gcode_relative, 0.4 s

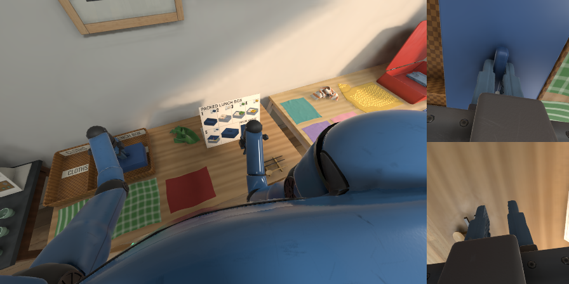R 408 -340 905, 0 0 -100, 100 -9 0, 27. L 626 345 901, -1 1 -100, -100 0 1, 13. Base. Camera 96 -23 1661, 49 -18 -85, -35 -94 0

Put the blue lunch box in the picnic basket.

T2 G91 G1 X0.1 Y0.1 Z-23.2 A0.0 B0.0 C0.0 S0.0
